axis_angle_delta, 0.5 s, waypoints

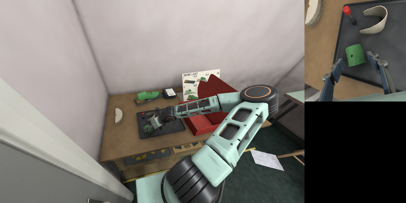R 429 35 840, 31 36 -88, 40 -89 -22, 74. Base. Head -13 43. Camera 1 117 1527, 71 -16 -68, -22 -98 0

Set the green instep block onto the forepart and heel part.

position: 0.0 0.0 0.0; rotation: 0.04 0.00 -1.00 0.1; gripper: 4.1
